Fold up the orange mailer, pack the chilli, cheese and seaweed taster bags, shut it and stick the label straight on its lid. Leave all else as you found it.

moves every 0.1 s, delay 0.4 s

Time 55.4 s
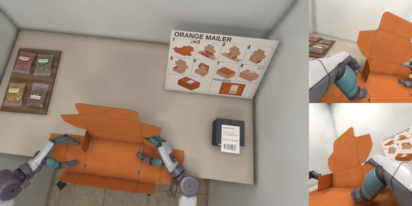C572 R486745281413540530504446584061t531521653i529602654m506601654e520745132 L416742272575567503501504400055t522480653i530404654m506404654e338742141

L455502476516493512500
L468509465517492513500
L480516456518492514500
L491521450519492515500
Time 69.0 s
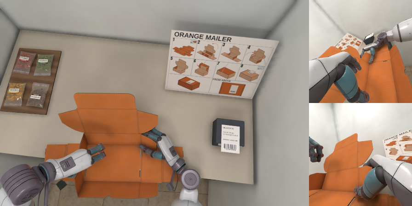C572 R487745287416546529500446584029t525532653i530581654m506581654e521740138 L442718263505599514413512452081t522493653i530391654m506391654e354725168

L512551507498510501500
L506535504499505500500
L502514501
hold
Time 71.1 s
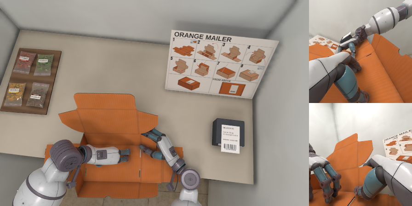C572 R487745286416546529500446584028t524532653i530581654m506581654e521740138 L456750266501600504401501484082t521493653i530391654m506391654e370722174

R499500500499500500500t499500500
R498500499t500499500 Lt501500501
R498499499499499501500i500501500m500501500
R497498499499499501500
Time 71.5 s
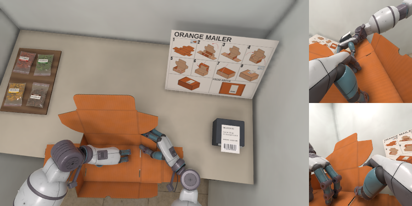C572 R487745286416546529500446584028t524532653i530581654m506581654e521740138 L456750266499600504401500484082t521493653i530391654m506391654e370722175

R497498499498499501500t500498500i500501500m500502500
R497497498498499501500t500498500i500501500m500502500 Lm499499500
R497497498499499501500t500495500i500505500m500506500
R497498498499499501500t499492500i500510500m500509500
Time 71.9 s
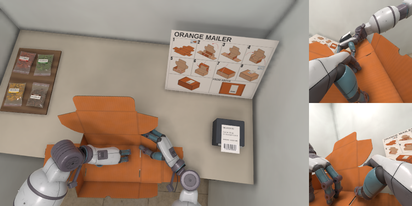C572 R487745285415545528500447585029t523532653i530582654m506581654e521741137 L456750266499600504401500484082t521493653i530391654m506391654e371721175

R497498499499499501500t499490500i500514499m500511500
R498498499499499501500t498489500i501516499m500512500 Li500500501m501500500
R498498499498499501500t499489500i501517499m500511500
R498497498498499501500i501514499
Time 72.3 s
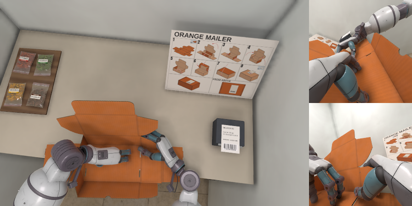C572 R486744284414545526500450587034t523530653i530585655m506584654e522741137 L456750266499600503401500484082t521493654i530391654m505391654e371721175

R498498496t498491500i501511499 Li500499500
R498500493t497492500i501506500 Lt500496500i500502500m500502500
R498501491t497492500i502503500 Lt500490500i500505500m500504500
R498501490t497493500i502500501 Lt501487500i500508500m500505500
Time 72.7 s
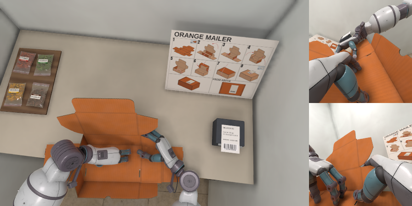C572 R485743283413544523499452588059t523521653i529601654m506599654e522741136 L456750266500600504401500484082t521493654i530391655m506390654e370722175

R497502490t497494500i502497501
R497502491t499502500i501496501m500499500 Lt501490500i500506500m500501500
R497505495t500510500i500492501m500498500 Lt500494500i500503500m500498500
R497508498t501518498i500487500m500495499 Lt500497500i500501500
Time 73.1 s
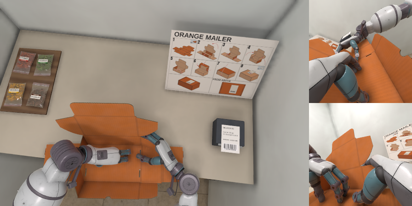C572 R484743280413543522500453588072t523514653i529611654m506602654e523743133 L456750266500600504401501484081t521493653i530392655m506392654e370722175

R497510500t501522497i500483500m500494499 Lt500499500m500497500
R499511501t499492500i500495500m500502501 Li500499500
Rt499485501m500505501 Lt500501500
Li500499500
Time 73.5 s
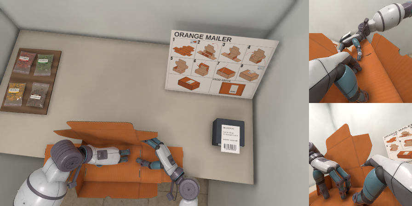C572 R484743276413543523500453588070t522515653i530609654m506601654e524745129 L456750266499600503401500484075t521490653i530394655m506395654e370722175

R500505500500500500500t497485501
Rt495485501i501499500 Lt500501500i500498500
Rt494483500 Lt500502500
R499506500t493482500 L499508501t501497500i500502500m500504500
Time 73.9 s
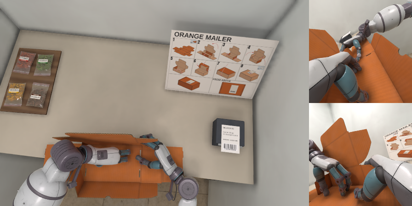C572 R484745276413543522499453588055t524525652i530602655m506600654e523745130 L456750266499600504401500484077t521490653i530394655m506392654e370722175

Rt492481500 L499499501t501487500i500509500m500507500
Rt491480499 L499486500t502475498i500516499m500510499
Rt490480499 L498466498501497499500t502466495i500522497m500513498
Rt488480499 L495451495502493499500t502470493i500521496m500515498
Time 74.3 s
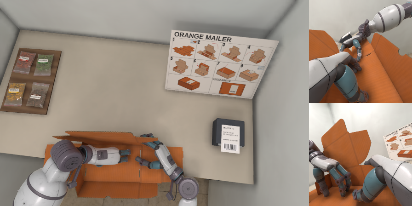C572 R484745276412543522500453588061t526522653i530602655m506603654e523745130 L456750266500600504401500484077t521490653i530394655m506392654e370722175

R499507498t487480498i500499500 L491448492503490499500t499512502i500495501m500501502
Rt486481498 L488451491503488498500t498523504m500496502
Rt485482498 L483465491503487496500
Rt485483498 L489485495502492497500
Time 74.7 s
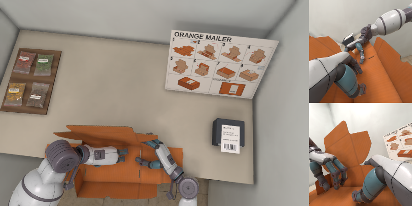C572 R484744276412543522500453588065t526517653i530602655m506603654e523745130 L455740266500600504402501481033t523462650i530413653m506405653e369720176

Rt484483497
Rt483483497
R501502501500500500500t483483497 L501501501500500500500
Rt482484497
